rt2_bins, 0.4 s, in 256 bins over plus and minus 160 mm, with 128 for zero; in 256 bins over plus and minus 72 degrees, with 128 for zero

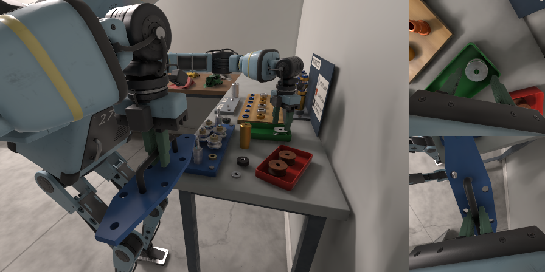R 390 -252 170, 0 2 -100, 100 -1 0, 12. L 638 241 55, 0 0 -100, 56 -83 1, 62. Base. Camera 569 -535 374, -27 85 -45, 96 28 -4

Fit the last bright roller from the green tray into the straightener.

0 128 128 128 128 128 128 255 130 131 121 128 128 126 112 128 128 128
